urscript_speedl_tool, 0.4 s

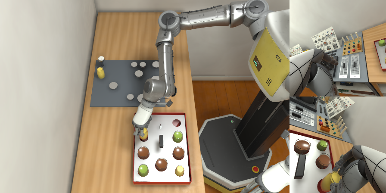R -8 1149 570, 0 100 -1, -56 0 -83, 26, tips 15 28 134, 26 70 136, 7 71 135, -11 47 60. L 377 906 244, 0 100 0, 85 0 52, 104, tips 9 10 133, 25 -112 135, 6 -113 135, -11 -113 131. Base. Camera 1268, 0 83 55, 100 0 0

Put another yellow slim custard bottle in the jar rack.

speedl(in_tool([0.000, -0.002, 0.046, -0.01, 0.05, 0.00]), a=5) # right
rq_move(226) # right
set_thumb([-0.003, 0.000, 0.000]) # right
set_index([0.000, 0.000, 0.000]) # right
set_middle([0.000, 0.000, 0.000]) # right
set_ring([0.000, 0.000, 0.000]) # right
speedl(in_tool([0.000, 0.000, 0.000, 0.00, 0.00, 0.00]), a=5) # left
rq_move(0) # left
set_thumb([0.000, 0.000, 0.000]) # left
set_index([0.000, 0.000, 0.000]) # left
set_middle([0.000, 0.000, 0.000]) # left
set_ring([0.000, 0.000, 0.000]) # left
set_base([0.000, 0.000, 0.000])
